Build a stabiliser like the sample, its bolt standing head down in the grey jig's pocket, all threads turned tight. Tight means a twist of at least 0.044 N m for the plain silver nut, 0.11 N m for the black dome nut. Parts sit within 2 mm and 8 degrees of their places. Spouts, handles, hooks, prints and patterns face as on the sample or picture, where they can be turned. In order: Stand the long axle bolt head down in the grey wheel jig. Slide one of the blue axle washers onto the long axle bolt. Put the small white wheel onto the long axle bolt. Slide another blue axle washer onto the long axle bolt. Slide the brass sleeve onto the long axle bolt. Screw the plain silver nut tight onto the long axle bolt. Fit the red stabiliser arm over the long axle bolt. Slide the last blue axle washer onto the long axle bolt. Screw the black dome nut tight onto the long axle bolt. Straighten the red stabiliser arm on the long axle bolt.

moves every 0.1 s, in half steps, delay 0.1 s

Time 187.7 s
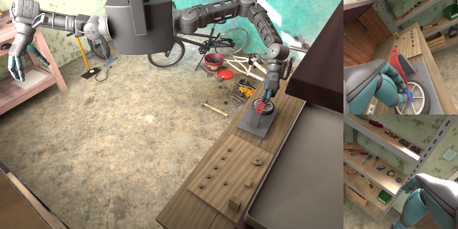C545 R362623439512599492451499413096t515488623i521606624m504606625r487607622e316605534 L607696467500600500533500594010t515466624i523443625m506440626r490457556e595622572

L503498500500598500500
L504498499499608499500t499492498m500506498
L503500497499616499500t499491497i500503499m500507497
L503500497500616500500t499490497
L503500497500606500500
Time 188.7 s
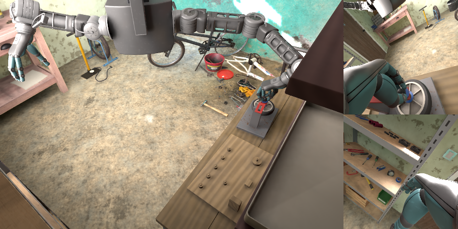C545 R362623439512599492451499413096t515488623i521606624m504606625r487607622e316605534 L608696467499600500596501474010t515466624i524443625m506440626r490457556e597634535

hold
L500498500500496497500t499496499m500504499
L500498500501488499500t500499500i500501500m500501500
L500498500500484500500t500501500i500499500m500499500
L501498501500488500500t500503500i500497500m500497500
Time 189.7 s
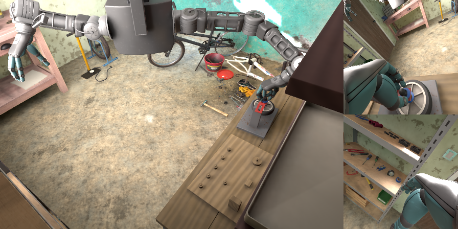C545 R362623439512599492451499413096t515488623i521606624m504606625r487607622e316605534 L608695467500600500600500497024t515472624i524435625m506433625r490458560e598633540

L497500503500390500500r500501505
L497500503500386500500r500501504e494472608
L497500500500388500500
L497498500499394501500
L497498500499410501500
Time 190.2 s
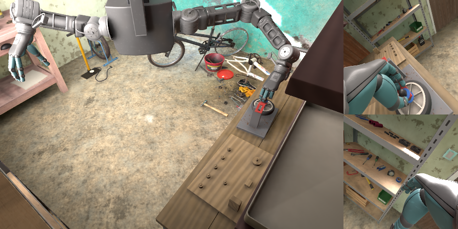C545 R362623439512599492451499413096t515488623i521606624m504606625r487607622e316605534 L608695467501600501557499582024t515473624i524434625m506434625r490460566e597626564

L497500500499426499500e487472543
L497502500500434500500
L499500499500436500500
L500502500500438500500
L499500499500442500500e496480501
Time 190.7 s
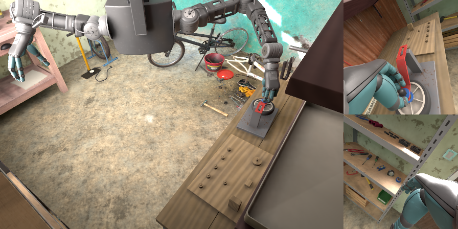C545 R362623439512599492451499413096t515488623i521606624m504606625r487607622e316605534 L607694467500600501494499600024t515473624i524434625m506434625r490460566e594617574

L500500500500442500500e500506503
L501500499500440500500e504534504
L500498497499428499500
L500498497499416499500e511528474
L503500497500406500500
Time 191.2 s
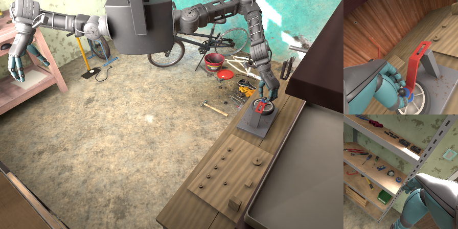C545 R362623439512599492451499413096t515488623i521606624m504606625r487607622e316605534 L607694467500600500440500580024t515473624i524434625m506434625r490460566e594619574

L503500497500394500500
L500498497501384499500
L500500497501382499500
L500502497503384500500
L501504499503386500500
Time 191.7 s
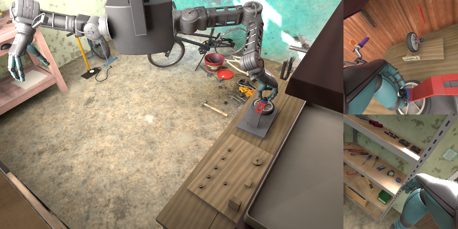C545 R362623439512599492451499413096t515488623i521606624m504606625r487607622e316605534 L607694466500600499400500493024t515473624i524434625m506434625r490460566e599628555

L500506500503398500500
L500506500503424500500e495516439
L499506501501454501500
L500502500500480500500
hold
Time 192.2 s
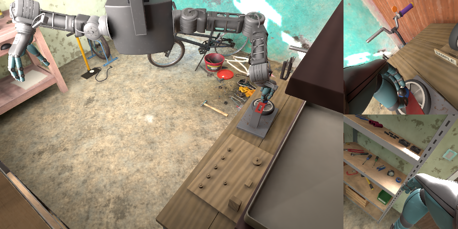C545 R362623439512599492451499413096t515488623i521606624m504606625r487607622e316605534 L607695466500600500428500430024t515473624i524434625m506434625r490460566e598634537

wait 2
Lt500496500i500504500m500505500
hold
Lt500496500i500504500m500505500
Lt500497500i500505500m500501500
Lt500497500
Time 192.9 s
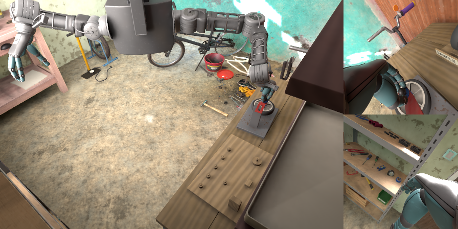C545 R362623439512599492451499413096t515488623i521606624m504606625r487607622e316605534 L608696466500600500429500430016t515469624i524438625m506438626r490460566e597634536

Lt500497500i500505500
Lt500496500i499500500
Lt500498499i499502499m500503499
Lt501494498i499504498m500505498r500500497
Lt501494498
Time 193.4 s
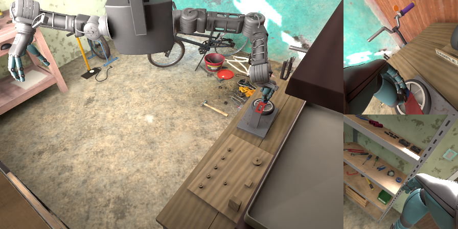C545 R362623439512599492451499413096t515488623i521606624m504606625r487607622e316605534 L608695466500600500429500430012t515467624i524441625m506438626r490460566e597634536

L499500499500508500500t501493498r500500497
L499500499500526500500r500500497
L499500501500552500500
L500500503500582500500r500500497
L500500503500604500500t500494498r500500497
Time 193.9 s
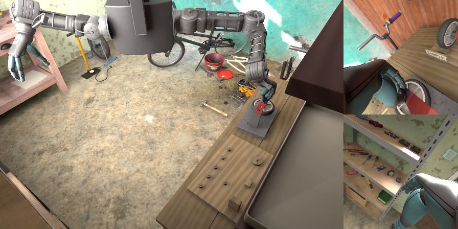C545 R362623439512599492451499413096t515488623i521606624m504606625r487607622e316605534 L607696466500600500412500452011t516466624i524442625m507439625r490460561e598633540

L500500503500614500500
L499500501499616501500t500492498i499504499m499505499r500499498e494468605
L499500501499618501500t500491497i499505499m499505498r500499498
L497500503499612501500t500490497
L499500504499600501500m500505498r500499499
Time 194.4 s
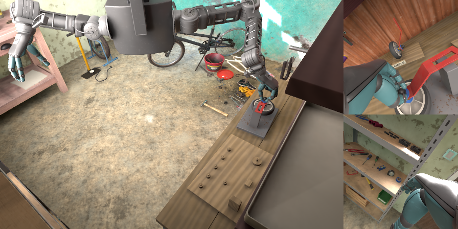C545 R362623439512599492451499413096t515488623i521606624m504606625r487607622e316605534 L607696467500600501415500552010t516466624i524442625m506440625r490459557e597625565

L500502503499590501500i499505498r500499499e484460543
L501502501499578501500t499491497r500499499e489454514
L501502501500566503500e493454499
L501500501500558503500
L501500501499554501500
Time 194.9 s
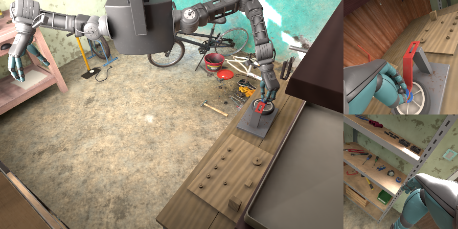C545 R362623439512599492451499413096t515488623i521606624m504606625r487607622e316605534 L607695467500600501472499596010t515466624i524443625m506440625r490457556e594614574

L500500500499556501500
L500500500500560500500t500494499i499503500m500504499r500499500
L500500500500562500500
L500500500497562500500t500493498i499503499m500504498
L500500500497572500500t500493498m500504498
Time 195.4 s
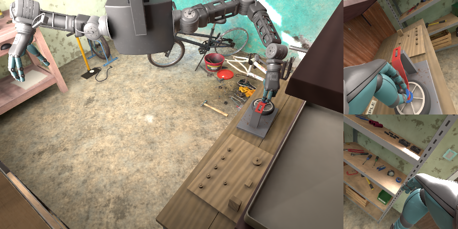C545 R362623439512599492451499413096t515488623i521606624m504606625r487607622e316605534 L608695467500600501524499597010t515466624i524442626m506439626r490457556e595619572

L500500500500588500500
L501500499500602500500
L504500499500610500500t500492497m500505498
L504500499499614499500t500491497i499504498
L503500497499614499500t500490497i499505498
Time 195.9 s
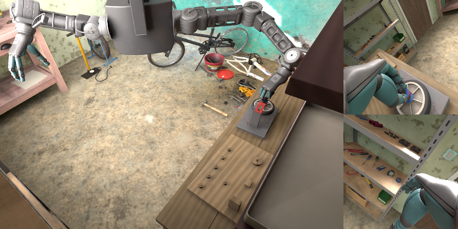C545 R362623439512599492451499413096t515488623i521606624m504606625r487607622e316605534 L608696467500600500590500544010t515466624i524442625m506439625r490457556e598628556

L503500497500604500500
L500500497501578499500
L501500499501550499500
L503500500501524499500
Lt499494498i500503499m500504498
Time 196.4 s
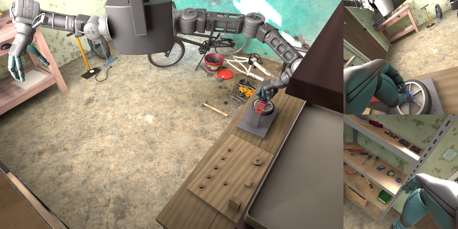C545 R362623439512599492451499413096t515488623i521606624m504606625r487607622e316605534 L608696467499600500597501474010t515466624i523442625m506439625r490457556e597634536

L500500500
hold
L500500500500496500500t500496499i499501500m500502499
L500498500500486500500t500499500i499500500m500501500
L500498500500484500500t500501500i500498500m500498500
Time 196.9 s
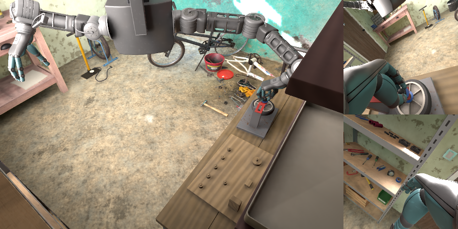C545 R362623439512599492451499413096t515488623i521606624m504606625r487607622e316605534 L608696467500600500597500475011t514466624i524442625m506439625r490457556e597634536

L500498500500490500500t500504500i500496500m500496500
L500498500500492500500t500505500i500495500m500495500
L500496500500486500500t500504500
L500496503500468500500i500496500r500501503
L499498501500432500500r500502506
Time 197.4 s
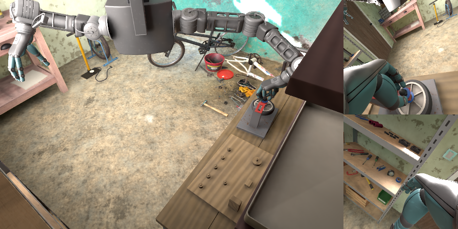C545 R362623439512599492451499413096t515488623i521606624m504606625r487607622e316605534 L608695467500600500599500489021t514471624i524437625m506434626r490457556e598634538

L499498501501402499500t501501500r500503507
L497498503500386500500i500499500r500502506e501466606
L496498501500384500500r500501504
L496500501499390501500
L497500500499398501500r500500502e483466578
